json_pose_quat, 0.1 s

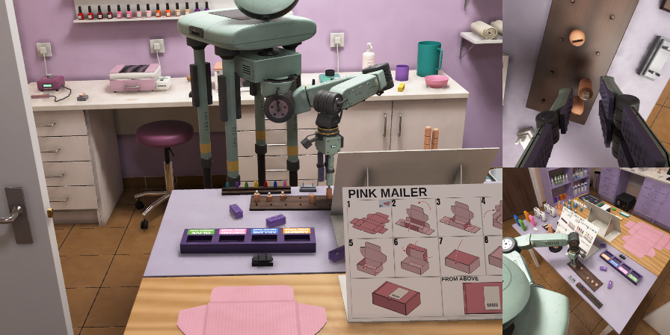R 607 -75 81, 0 0 -100, -97 25 0, 27. Base. Camera 1973 -1147 830, -80 47 -38, 52 86 -4
{"arm": {"position": [0.607, -0.075, 0.081], "rotation": [0.001, 0.611, -0.792, -0.002], "gripper": 0.027}, "base": [0.000, 0.000, 0.000]}

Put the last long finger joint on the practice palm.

{"arm": {"position": [0.607, -0.075, 0.079]}}
